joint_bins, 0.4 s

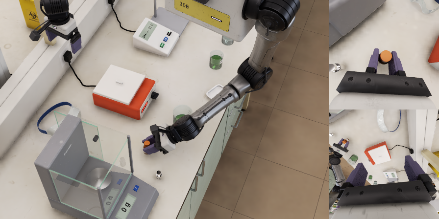R joints -28 129 8 130 104 -50 47, 375 -358 1327, 0 0 -100, 0 -100 0, 94. L joints -14 -6 -19 90 36 -36 121, 369 -34 952, 54 -63 -56, -76 -64 -1, 27. Torso joints 650. Base. Camera 1196 601 2527, -51 -34 -79, -56 83 0

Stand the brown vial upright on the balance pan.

128 128 128 128 128 128 128 255 144 153 94 119 206 187 92 59 127 128 128 128
